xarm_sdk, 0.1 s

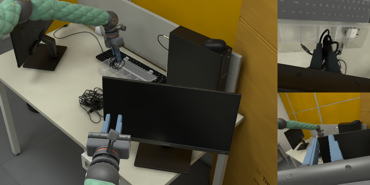R 586 129 556, 10 99 4, 99 -10 0, 22. L 562 1029 130, 19 -18 -97, 60 -76 26, 9. Camera 638 -735 1373, 1 77 -64, 100 -1 1
right.set_servo_cartesian([586.0, 128.9, 555.6, 1.1, -87.9, -96.9])
right.set_gripper_position(168)
left.set_servo_cartesian([562.3, 1029.4, 129.7, 165.1, -1.9, 38.7])
left.set_gripper_position(71)

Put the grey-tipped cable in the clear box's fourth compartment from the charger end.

right.set_servo_cartesian([586.5, 129.2, 555.3, 0.7, -88.0, -96.4])
left.set_servo_cartesian([564.1, 1027.3, 120.0, 164.8, -2.0, 38.8])
left.set_gripper_position(59)
